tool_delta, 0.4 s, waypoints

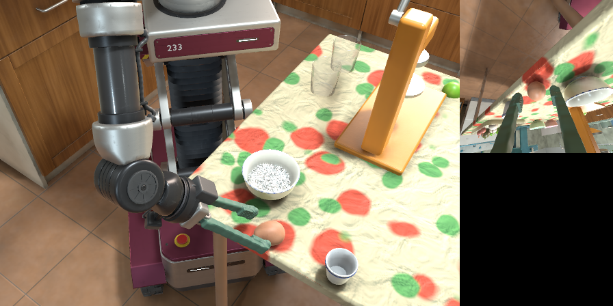R 43 661 440, 68 71 18, -25 0 97, 54. Camera 709, 0 73 68, 100 0 0

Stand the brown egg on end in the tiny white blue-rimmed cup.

R508500523500500499495
